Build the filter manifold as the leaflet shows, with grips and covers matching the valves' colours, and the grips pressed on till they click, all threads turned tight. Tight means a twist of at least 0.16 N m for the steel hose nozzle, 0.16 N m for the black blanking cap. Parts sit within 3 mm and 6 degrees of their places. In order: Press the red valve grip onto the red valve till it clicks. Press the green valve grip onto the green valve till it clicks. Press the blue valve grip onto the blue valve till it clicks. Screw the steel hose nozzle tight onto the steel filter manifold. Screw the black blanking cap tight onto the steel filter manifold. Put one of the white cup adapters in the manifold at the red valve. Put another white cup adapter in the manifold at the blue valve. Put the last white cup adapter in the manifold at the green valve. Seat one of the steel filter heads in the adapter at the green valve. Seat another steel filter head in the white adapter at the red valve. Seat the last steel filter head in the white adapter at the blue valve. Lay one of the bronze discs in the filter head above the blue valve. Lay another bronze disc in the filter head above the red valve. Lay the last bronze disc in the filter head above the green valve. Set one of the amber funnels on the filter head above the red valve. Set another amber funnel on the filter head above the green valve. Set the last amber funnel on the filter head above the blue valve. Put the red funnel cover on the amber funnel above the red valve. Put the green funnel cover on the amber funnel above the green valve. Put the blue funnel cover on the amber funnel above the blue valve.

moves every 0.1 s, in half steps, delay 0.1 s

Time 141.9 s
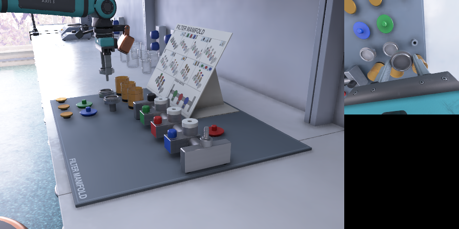C520 R442565544499600501460499592056

R592464381
R593470379
R594476377
R597480376
R595484375
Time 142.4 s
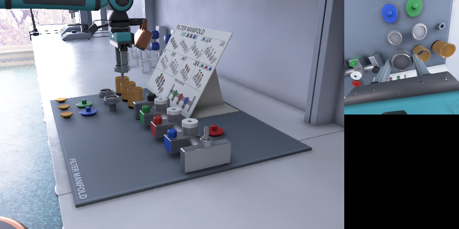C520 R458560523499600501460499592056

R597488376
R597492376
R596494378
R596500378
R591506384
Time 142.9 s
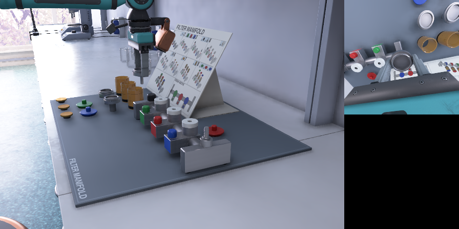C520 R477559499499600501461499592056

R583516394
R559524423
R536530452
R515522480
hold
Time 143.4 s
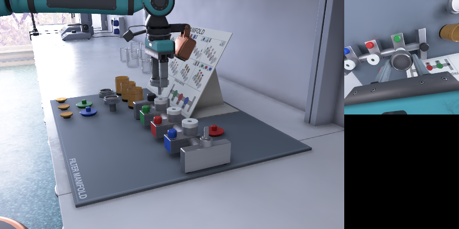C520 R489563485500600500460500592056

hold
R498500499
hold
hold
hold
hold
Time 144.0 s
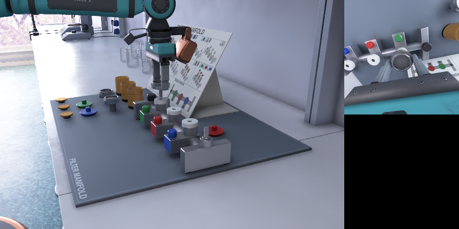C520 R489564484500600500461500592056

R497496503
hold
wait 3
R497500501
R497504501
R497508501
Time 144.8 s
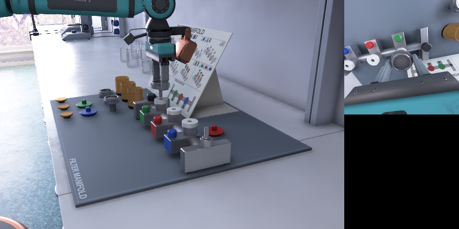C520 R489565485500600500460500592056

R497510501
R497510501
R497510501
R498512499
R498512499
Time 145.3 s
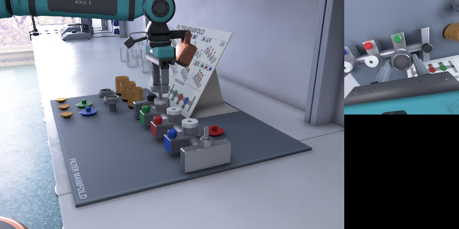C520 R489567485500600500460500592056

R498512499
R497512501
R497512501
R497512501
R498512499
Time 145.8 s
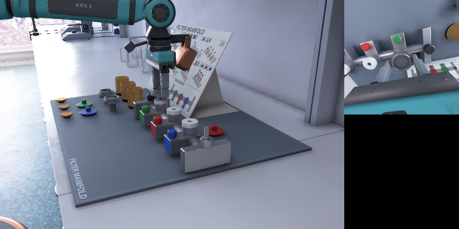C520 R489570485500600500460500592056

R498510499
R498508499
R497504501
hold
hold
R497496501
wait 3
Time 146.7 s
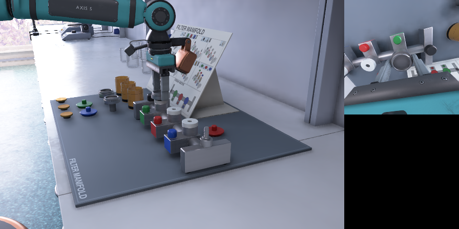C520 R489572485500600500460500592056

R498498499500500500510
R498498499500500500509
hold
hold
R497488501
R497468501
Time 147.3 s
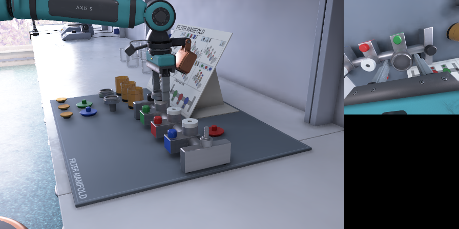C520 R489572485500600500460500592065

R492448508
R478440521
R458446541501500498505
R434462567
R415478587
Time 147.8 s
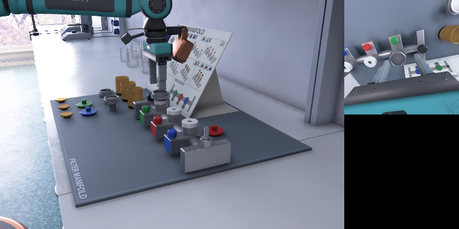C520 R484563490500600500460500592070

R405494601
R401506603
R400514605
R399520604
R399524604
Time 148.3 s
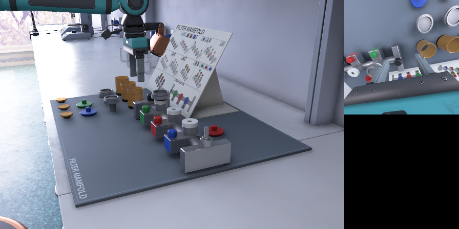C520 R466564510501600500460500592070

R399528603
R402532602
R402536601
R403542600
R410546594
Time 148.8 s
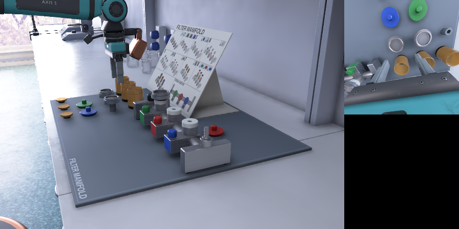C520 R447571530501600500461501592070

R423548578
R443544556
R466530533
hold
hold
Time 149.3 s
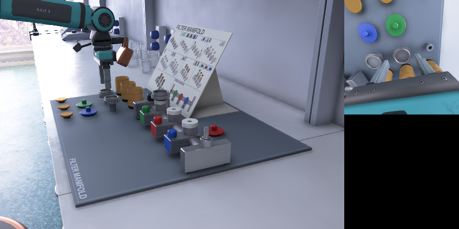C520 R436578541501600500460500592070

hold
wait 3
R502498496
hold
hold
hold
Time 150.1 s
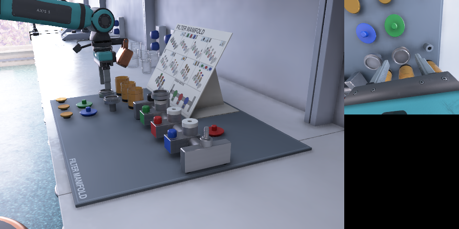C520 R436579541500600500460500592070

hold
R499514497
R499530497
R499544497
R499544497
R499530497
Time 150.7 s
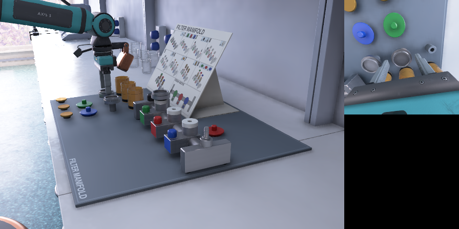C520 R436584541500600500460500592070

hold
hold
hold
R498498499500500500475
hold
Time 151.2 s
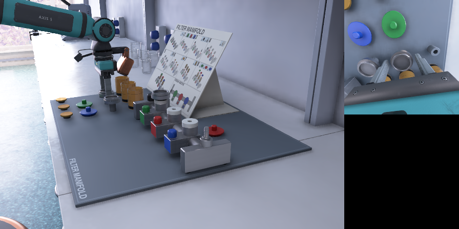C520 R436586541500600500460500592066

hold
hold
R499496497
R499482497
R499466497
R498454499
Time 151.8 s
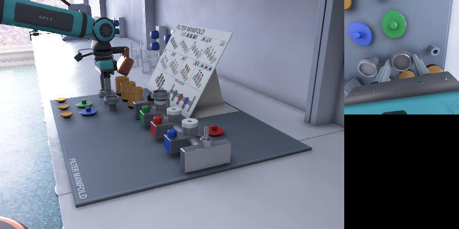C520 R436585541500600500460500592056

R498454499
R498466499
hold
R499490497
hold
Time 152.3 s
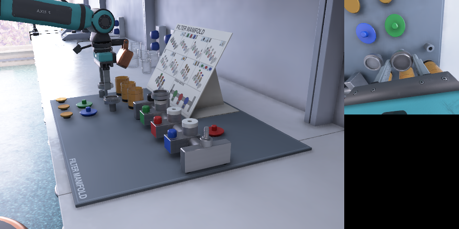C520 R436579541500600500460500592056

hold
hold
R507470488
R518446473
R539424449
R556420426
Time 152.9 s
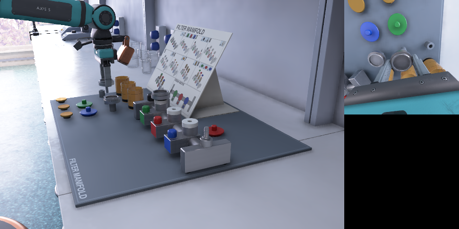C520 R440571536500600501460500592056

R571426406
R579436397
R581444391
R585452388
R586458385
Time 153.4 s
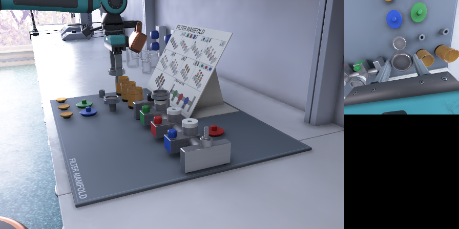C520 R456560517500600501461499592056

R586462385
R589466384
R589472384
R589476384
R589482384
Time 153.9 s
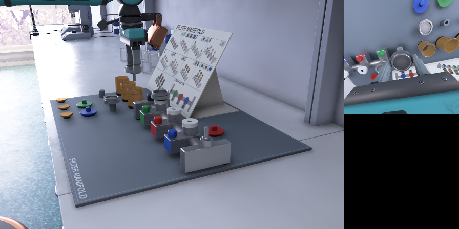C520 R471555496500600501460499592056

R590486382
R590494382
R590502382
R586514385
R580530395
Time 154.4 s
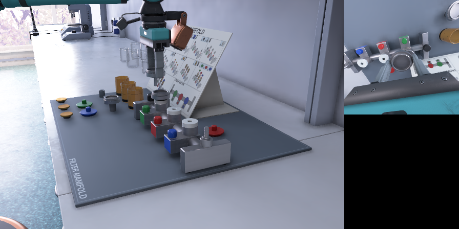C520 R489554474500600501461499592056

R566546411
R546552439
R525548467
R508532486498500499500
R501516498
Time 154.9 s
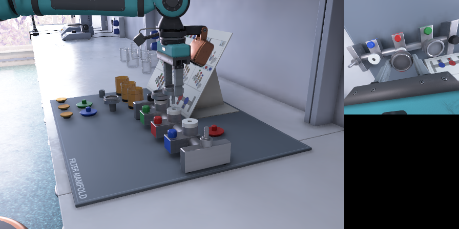C520 R499563461500600500461499592056

hold
hold
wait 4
R495496502
hold
hold
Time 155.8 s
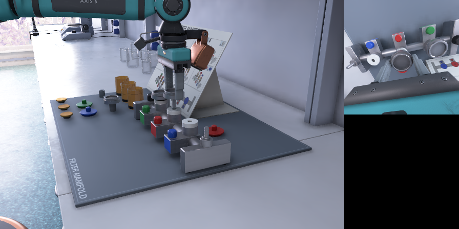C520 R499564462500600500461500592056

R497498503
R497502503
R497506503
R497510503
R497512501
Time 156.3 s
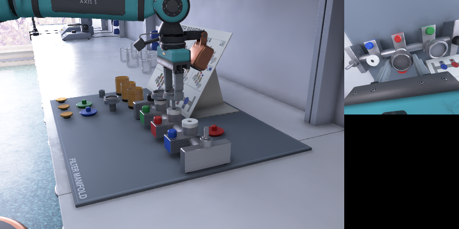C520 R498566462500600500461500592056

R497512501
R497510501
R497510501
R497510501
R497512501
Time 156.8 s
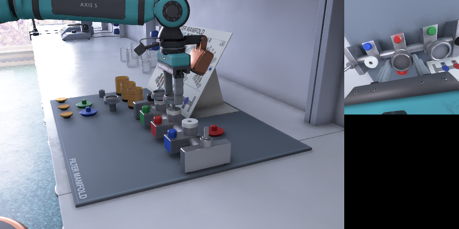C520 R499569462500600500461500592056

R497512501
R497512501
R497512501
R497510501
R497508501
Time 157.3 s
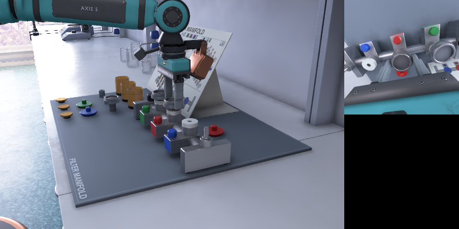C520 R498572462500600500461500592056

hold
hold
hold
R497500501500500500510
R497500501500500500509
hold
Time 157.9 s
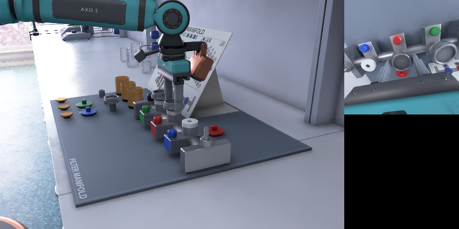C520 R499572462500600500461500592065

hold
R497484501
R497460501
R488440512
R472432529
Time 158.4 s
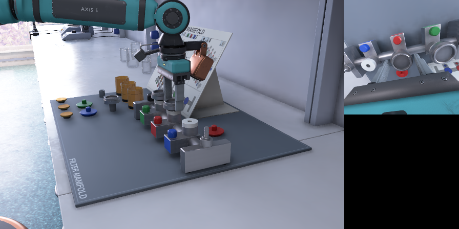C520 R499570462500600500461500592065

R449442554500500500505
R425458579
R409474596
R400488607
R398500611
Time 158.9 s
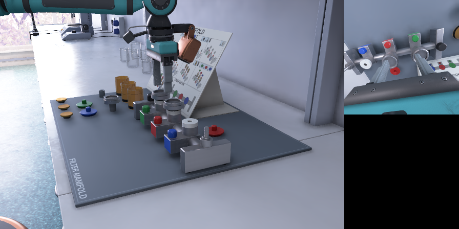C520 R487561474500600500461500592070

R396510610
R396516610
R396520610
R399526609
R399532609
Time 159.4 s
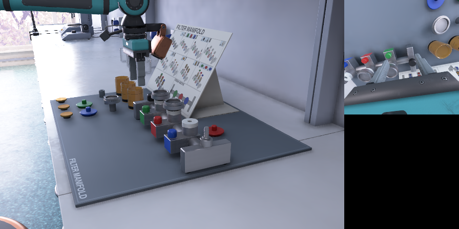C520 R467563496500600500461500592070

R400540605
R401548604
R413556591
R430562572
R454556548
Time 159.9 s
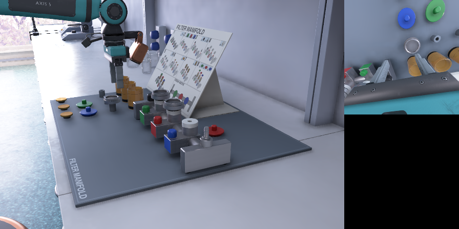C520 R449572516500600500461501592070

R474536526
hold
hold
hold
hold
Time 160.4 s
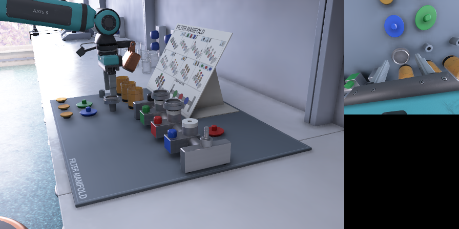C520 R444578521500600500461500592070

hold
hold
R502498496
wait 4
R499516497
R499532497
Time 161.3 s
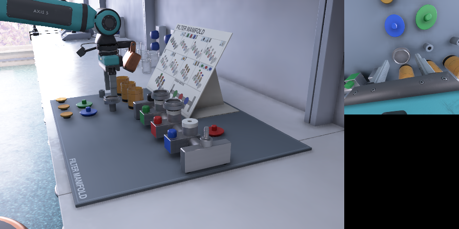C520 R445578520500600500461500592070

R499544497
R499544497
R498530499
R498516499
hold
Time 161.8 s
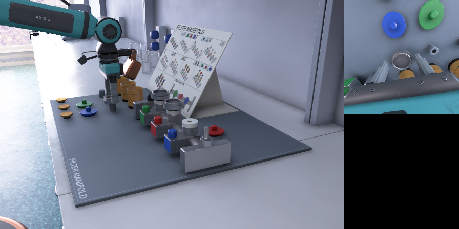C520 R445586520500600500461500592070

hold
hold
R498498499500500500475
hold
hold
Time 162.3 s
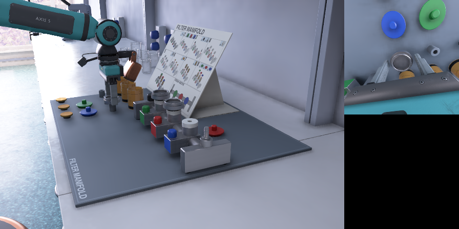C520 R445587520500600500461500592056

hold
R498490499
R498474499
R498460499
R499452497
R499458497
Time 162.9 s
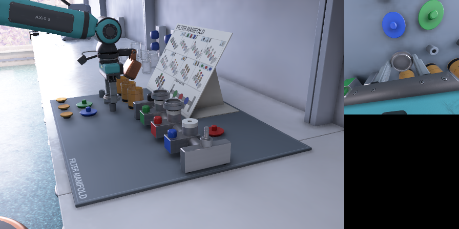C520 R445583520500600500461500592056

R498472499
R498486499
hold
hold
hold
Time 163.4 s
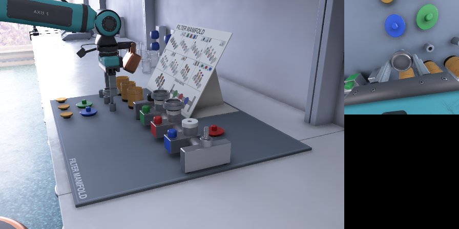C520 R445579520500600500461500592056

R507470488
R521444472
R541422446
R557420422
R571426404
R580436395
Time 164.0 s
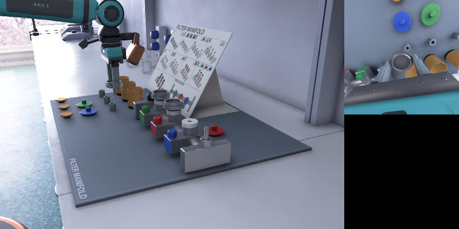C520 R452568512500600501461499592056

R583444388498500499500
R586452385
R587458383
R587464383
R589468384
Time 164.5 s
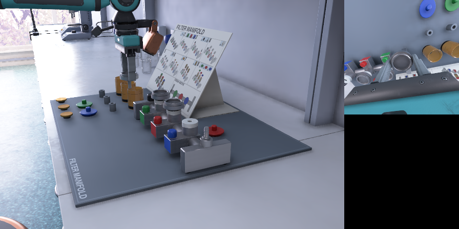C520 R470558488500600501461499592056

R590472382
R590478382
R590482380
R591488380
R591492380
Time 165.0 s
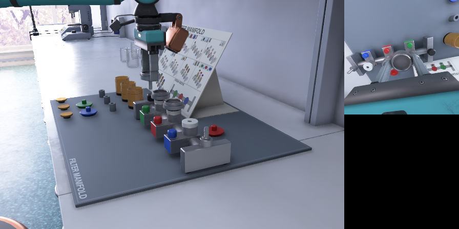C520 R486554467500600501461499592056

R590502382
R589512384
R582530394
R570544408
R546552437
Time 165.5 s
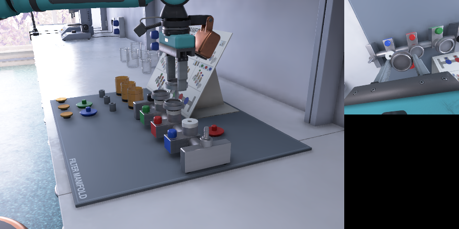C520 R504556445500600501461499592056

R525548467
R507532488
hold
hold
R497498501
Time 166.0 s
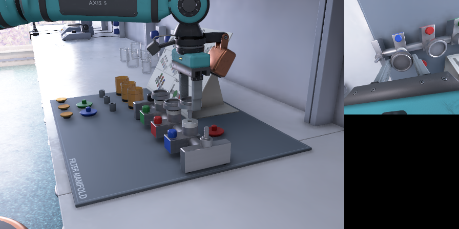C520 R509564438500600500461500592056

R497498501
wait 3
R497496503
hold
hold
R497498503
R497502503
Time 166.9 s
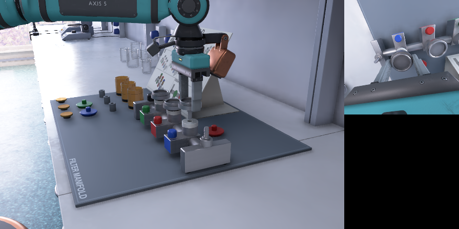C520 R508564439500600500461500592056

R497506503
R497510503
R497512501
R497512501
R497512501
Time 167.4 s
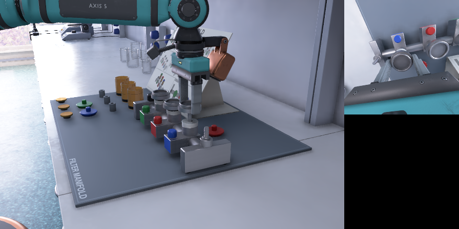C520 R508567439500600500461500592056

R497512501
R497510501
R497510501
R497510501
R497512501
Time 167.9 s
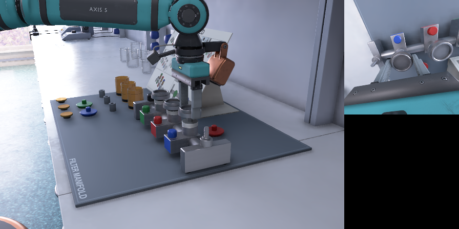C520 R508570439500600500461500592056

R497512501
R497512501
R497508501
hold
hold
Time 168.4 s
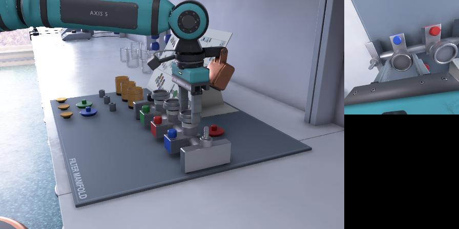C520 R508572439500600500461500592056

R497500501500500500510
R497500501500500500509
hold
hold
R497494501
R497474501
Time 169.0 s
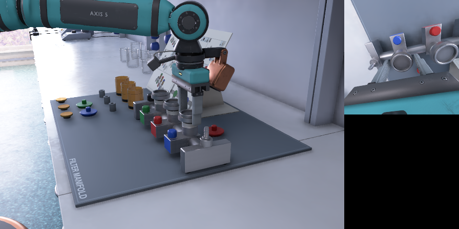C520 R508572439500600500461500592065

R494452504
R480440511
R461442525500500500489
R431458544
R408472563
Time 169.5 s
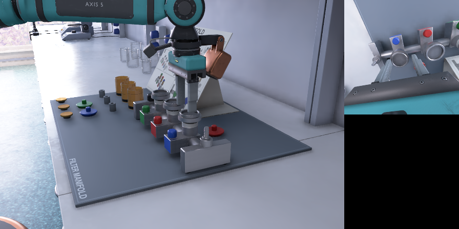C520 R502563443500600500460500592054

R390486573
R382496578
R379504579
R378508581
R378512581
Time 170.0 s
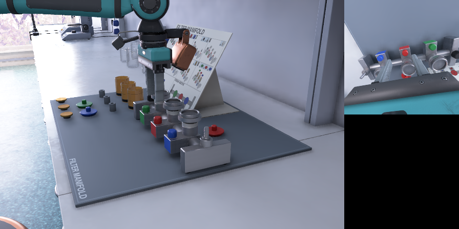C520 R482563457500600500461500592054

R378514581
R379518579
R379520579
R379522579
R379524579
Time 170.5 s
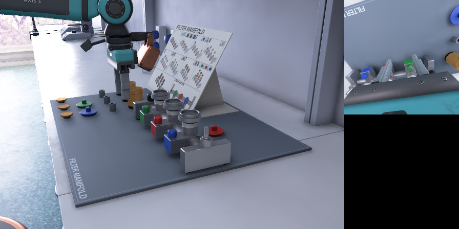C520 R456567474500600500461500592054

R381526580
R382528578
R382530578
R383532576
R383536576
